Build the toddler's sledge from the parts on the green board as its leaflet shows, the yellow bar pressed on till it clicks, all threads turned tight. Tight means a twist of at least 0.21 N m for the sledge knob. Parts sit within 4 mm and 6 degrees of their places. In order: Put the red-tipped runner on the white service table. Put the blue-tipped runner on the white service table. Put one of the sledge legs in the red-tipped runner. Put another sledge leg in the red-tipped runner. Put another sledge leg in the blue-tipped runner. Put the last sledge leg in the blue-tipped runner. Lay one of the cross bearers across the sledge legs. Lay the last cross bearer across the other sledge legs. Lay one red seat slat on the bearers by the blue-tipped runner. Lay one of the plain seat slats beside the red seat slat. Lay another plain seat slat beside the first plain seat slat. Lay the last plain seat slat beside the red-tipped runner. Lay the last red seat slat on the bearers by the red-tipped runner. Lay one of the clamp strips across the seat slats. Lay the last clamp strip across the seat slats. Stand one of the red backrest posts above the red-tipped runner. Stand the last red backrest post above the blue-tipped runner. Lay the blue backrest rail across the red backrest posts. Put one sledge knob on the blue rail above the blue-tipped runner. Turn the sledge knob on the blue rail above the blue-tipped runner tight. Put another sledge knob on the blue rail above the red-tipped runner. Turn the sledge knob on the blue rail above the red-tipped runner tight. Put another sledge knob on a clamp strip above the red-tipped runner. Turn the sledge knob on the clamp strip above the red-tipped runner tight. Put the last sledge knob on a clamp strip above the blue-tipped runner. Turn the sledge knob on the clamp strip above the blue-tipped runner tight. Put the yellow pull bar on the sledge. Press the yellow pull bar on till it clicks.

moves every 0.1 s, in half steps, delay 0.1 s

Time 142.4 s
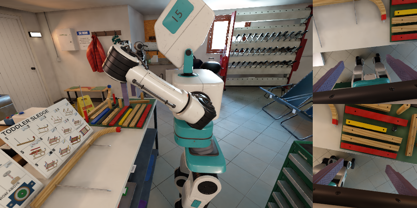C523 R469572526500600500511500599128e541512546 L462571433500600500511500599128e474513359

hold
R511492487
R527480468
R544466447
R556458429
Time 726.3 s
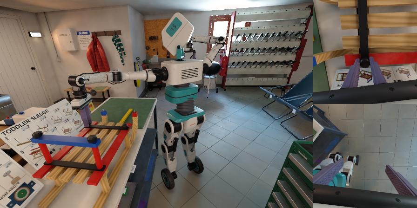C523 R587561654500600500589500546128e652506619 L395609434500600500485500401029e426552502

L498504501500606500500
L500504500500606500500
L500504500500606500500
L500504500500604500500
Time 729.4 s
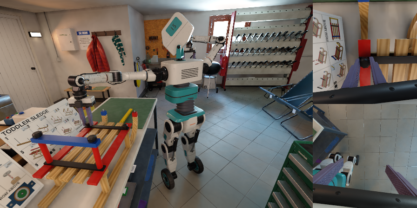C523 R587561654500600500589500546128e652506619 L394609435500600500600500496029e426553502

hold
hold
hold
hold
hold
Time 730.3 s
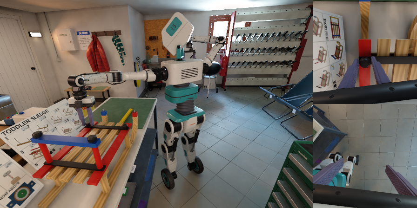C523 R587561654500600500589500546128e652506619 L394609435500600500600500502039e426553502

L502502499500392500500
L500500500500390500500
L500500500500390500500
L500500500500390500500
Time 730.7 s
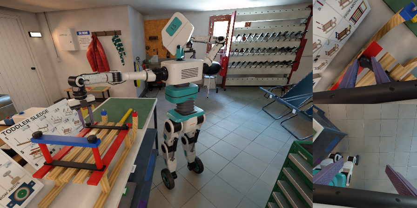C523 R587561654500600500589500546128e652506619 L394609434500600500569500572039e426553502

L500500500500390500500
L500500500500392500500
L500500500500392500500
L500500500500390500500
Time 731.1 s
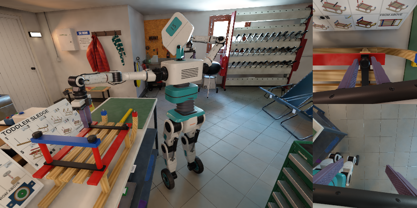C523 R587561654500600500589500546128e652506619 L394609434500600500492500600039e426553502

L500500500501390502500
L500500500501390502500
L500500500502390499500
L500502500502392499500
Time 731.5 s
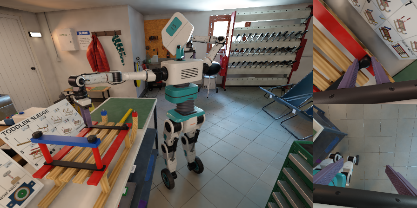C523 R587561654500600500589500546128e652506619 L394609434499600500420500560039e426553502

L502502499500392500500
L500500500500390500500
L500498500500390500500
L500500500500390500500
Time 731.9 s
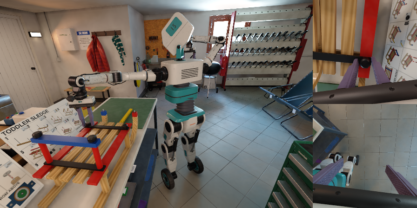C523 R587561654500600500589500546128e652506619 L395610434500600500402500480039e426553502

L500500500501390502500e500492500
L500500500500392500500
L500500500500392500500
L500500500500390500500
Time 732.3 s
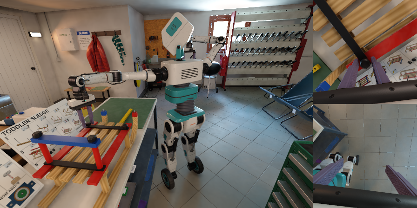C523 R587561654500600500589500546128e652506619 L395609434500600500450500414039e426553502

L500500500500390500500
L500500500500390500500
L500500500500390500500
L500500500500408500483
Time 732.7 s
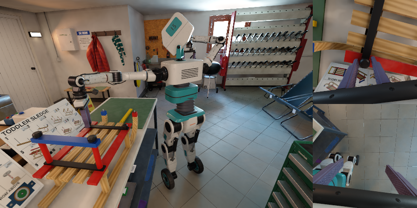C523 R587561654500600500589500546128e652506619 L395609434500600500532500405039e426553502

L500500500500452500500
hold
hold
L501500497498500501500
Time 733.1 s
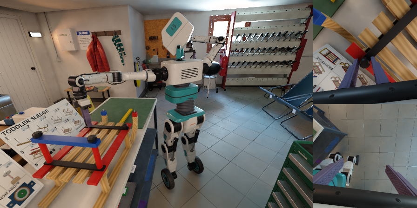C523 R587561654500600500589500546128e652506619 L394609435500600500568500427029e426553502

hold
L502500499500500500492
hold
hold
L502500499500544500500
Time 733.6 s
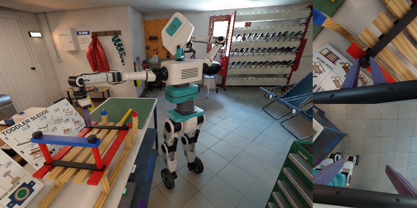C523 R587561654500600500589500546128e652506619 L395609435500600500568500427029e426553502

L502500499500588500500
L502500499500600500500
L502500499500602500500
L502500499500602500500
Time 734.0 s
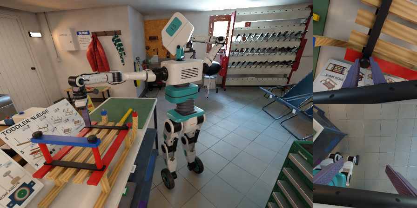C523 R587561654500600500589500546128e652506619 L395609435500600500522500402029e426553502

L502500499500602500500
L502500499500602500500
L502500499500602500500
L502500499500600500500
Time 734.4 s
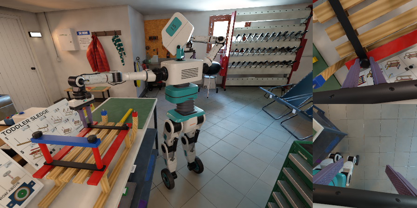C523 R587561654500600500589500546128e652506619 L395609434500600500446500416029e426553502

L502500499500600500500e501492502
L502500499500602500500
L502500499500602500500
L503500501500602500500
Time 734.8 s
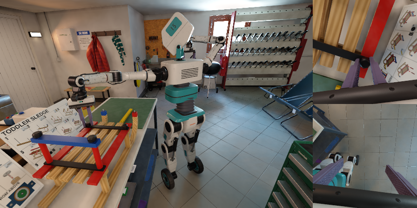C523 R587561654500600500589500546128e652506619 L394609434500600500402500478029e426553502

L503500501500602500500
L503500501500602500500
L503500501500602500500
L503500501500600500500
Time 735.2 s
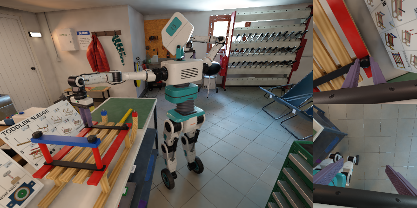C523 R587561654500600500589500546128e652506619 L394610434500600500421500562029e426553502

L503500501500600500500
L504500500500602500500
L504500498500602500500
L504500498500602500500
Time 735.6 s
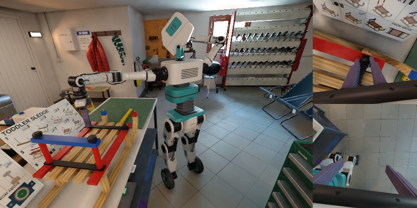C523 R587561654500600500589500546128e652506619 L394610434500600500478500598029e426553502

L504500498500602500500
L504500498500600500500
L504500498500600500500
L504500498500602500500
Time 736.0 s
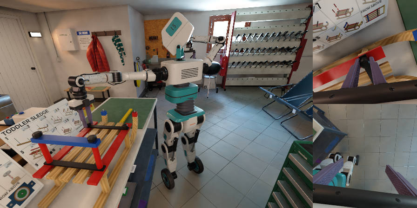C523 R587561654500600500589500546128e652506619 L394610435500600500561500579029e426553502

L504500498500602500500
L504500498500602500500
L504500498500594500500
L504500498500558500500
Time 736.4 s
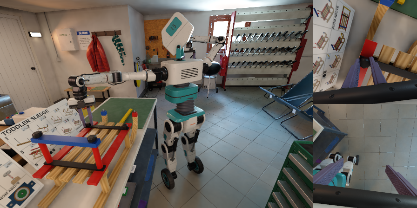C523 R587561654500600500589500546128e652506619 L394610435500600500599500513029e426553502

hold
L501500497500502500500
hold
hold
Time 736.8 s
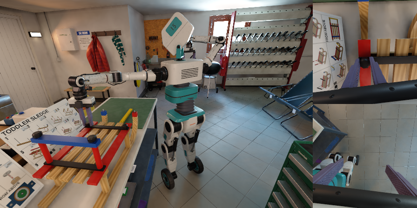C523 R587561654500600500589500546128e652506619 L394610435500600500600500496029e426554502

L502500499500498500510
hold
hold
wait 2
L500500500500500500500
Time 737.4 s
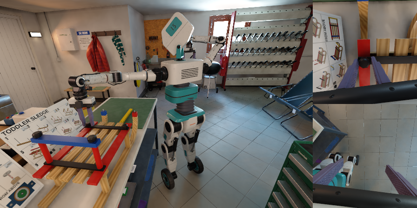C523 R587561654500600500589500546128e652506619 L395610434500600500600500496039e426554502

L500500500500492500500
L500500500500454500500
L500500500500412500500e501492502
L500500500500394500500
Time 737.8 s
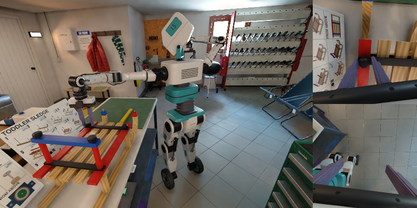C523 R587561654500600500589500546128e652506619 L395610434500600500599500512039e426554502

L498500501500390500500
L500500500500390500500
L500500500500390500500
L500498500500390500500
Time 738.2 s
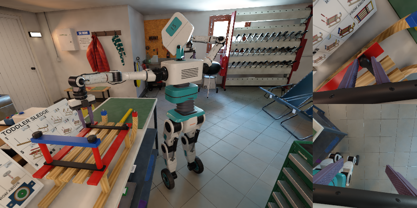C523 R587561654500600500589500546128e652506619 L395610434500600500558500581039e426553502

L500500500500392500500
L500500500501392502500
L500500500501390502500
L500500500502390499500
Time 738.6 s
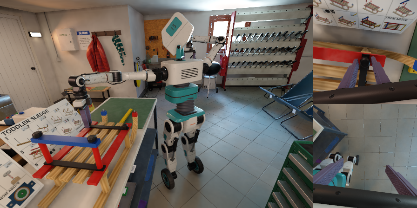C523 R587561654500600500589500546128e652506619 L395610434500600499478500598039e426553502

L500500500502390499500
L502500499500390500500
L500500500500390500500
L500500500501392502500
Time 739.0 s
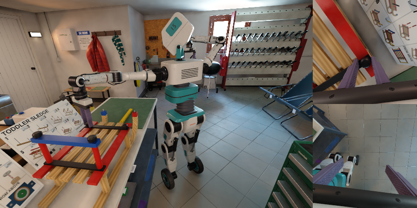C523 R587561654500600500589500546128e652506619 L395609434500600500412500547039e426553502

L500500500501392502500
L500498500500390500500
L500498500500390500500
L500500500500390500500
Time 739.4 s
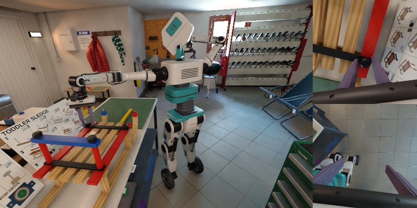C523 R587561654500600500589500546128e652506619 L395609434500600500406500466039e426553502

L500500500500390500500
L502500499500392500500e501492502
L500500500501392502500
L498500501501390502500
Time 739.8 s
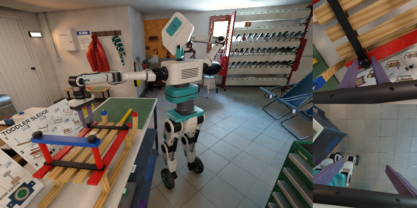C523 R587561654500600500589500546128e652506619 L395609434500600499463500407039e426553502

L500500500500390500500
L500500500500390500500
L500498500500398500483
L500500500500438500500
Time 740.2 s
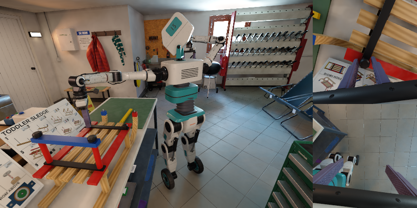C523 R587561654500600500589500546128e652506619 L395609434500600500545500411039e426552502

L500500500500480500500
hold
hold
L501500497500500500492
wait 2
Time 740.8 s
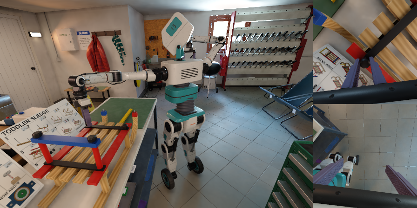C523 R587561654500600500589500546128e652506619 L395609435500600500568500427029e426553502

L501500497500544500500
L503500497500588500500
L501500497500602500500
L501500497498602501500
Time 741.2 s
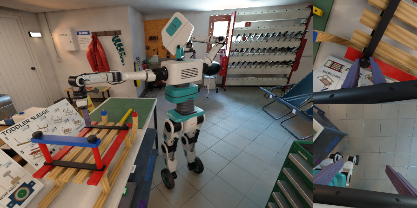C523 R587561654500600500589500546128e652506619 L395609435500600500523500403029e426553502

L501500497498604501500
L502500499500604500500
L502500499498602501500
L502500499498602501500
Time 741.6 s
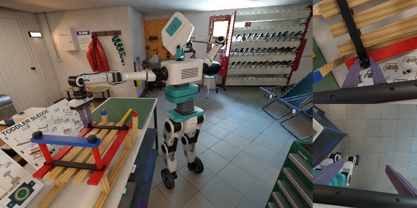C523 R586561654500600500589500546128e652506619 L395609434500600500455500411029e426553502

L502500499500602500500
L503500501500602500500
L503500501498602501500
L503500501500602500500
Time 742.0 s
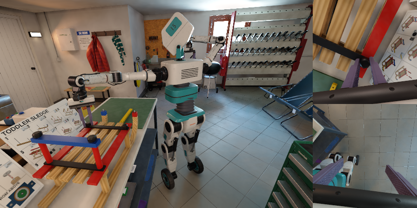C523 R586561654500600500589500546128e652506619 L395609434500600500405500468029e426553501

L503500501500602500500e501492502
L504500500500602500500
L505500502500602500500
L505500502500602500500
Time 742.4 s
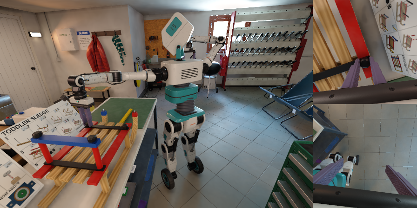C523 R586561654500600500589500546128e652506619 L394609434500600500410500544029e426553501

L504500500500602500500
L504500500500602500500
L504500500500602500500
L504500500500602500500
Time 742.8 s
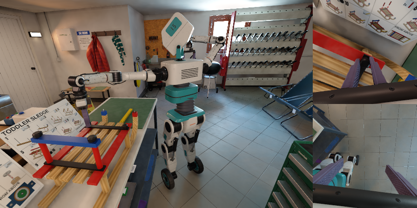C523 R586561654500600500589500546128e652506619 L394609434500600500468500595029e426553502

L506500500500602500500
L506500498500602500500
L506500498500602500500
L506500498500602500500
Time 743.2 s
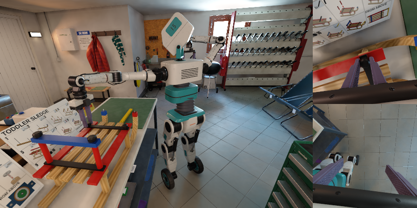C523 R586561654500600500589500546128e652506619 L394609435500600500545500590029e426553502

L506500498500602500500
L505500496500602500500
L505500496500602500500
L503500497498594501500
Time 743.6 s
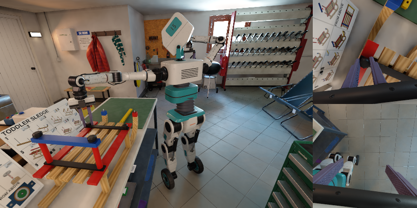C523 R587561654500600500589500546128e652506619 L395609435500600500597500522029e426553502

L503500497500558500500
L502500495500520500500
hold
hold
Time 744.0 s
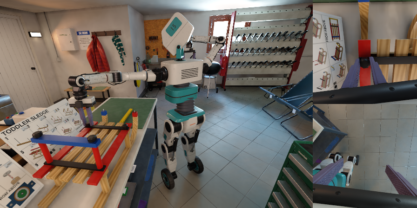C523 R587561654500600500589500546128e652506619 L395609435500600500600500496029e426553502

L500500500500500500500
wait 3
L501500497500500500510
hold
hold
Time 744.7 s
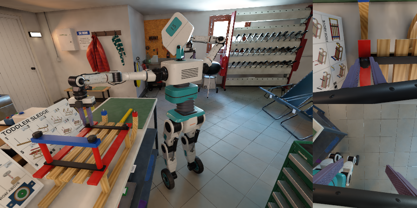C523 R587561654500600500589500546128e652506619 L395609435500600500600500496029e426553502

hold
L498500501500496500500
L500500500500462500500
L501500497500418500500
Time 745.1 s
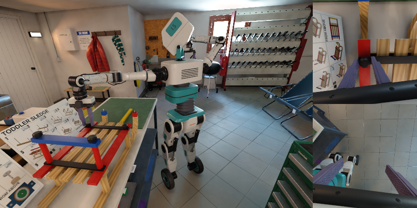C523 R587561654500600500589500546128e652506619 L395609435500600500600500502039e426553502

L501500497501396502500
L500500500500392500500
L500500500500390500500
L500500500500390500500
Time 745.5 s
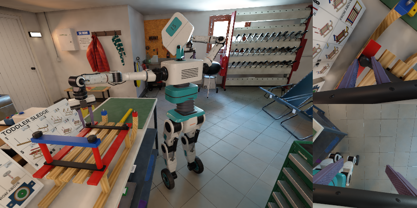C523 R587561654500600500589500546128e652506619 L395609434500600500577500564039e426554502

L500500500500390500500
L498500501500392500500
L500500500500392500500
L500500500500390500500
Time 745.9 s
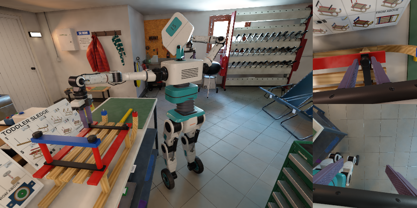C523 R587561654500600500589500546128e652506619 L395609434500600500503500600039e426554502

L500500500501390502500
L500500500501390502500
L500500500502390499500
L500500500502392499500
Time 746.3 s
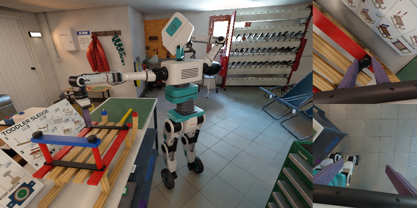C523 R587561654500600500589500546128e652506619 L395609434499600499427500568039e426554502

L500500500500392500500
L500500500500390500500
L500500500500390500500
L500500500501390502500
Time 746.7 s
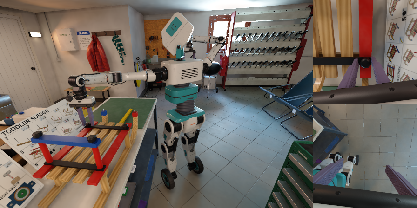C523 R587561654500600500589500546128e652506619 L395609434500600500400500491039e426554501

L500500500501390502500
L500500500500390500500
L500500500500392500500
L500500500500392500500
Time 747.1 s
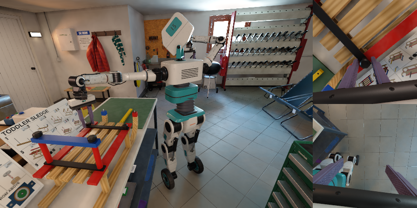C523 R587561654500600500589500546128e652506619 L395609434500600500441500419039e426554501

L500500500500390500500
L499500498500390500500e503492501
L499500498501390502500
L500500500501394502483
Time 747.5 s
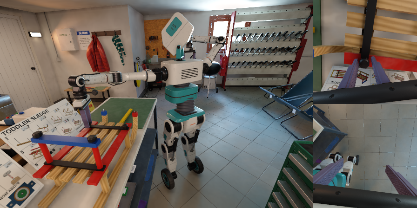C523 R587561654500600500589500546128e652506619 L395609434500600500521500402039e426553501

L500500500500428500500
hold
L500500500500496500500
hold
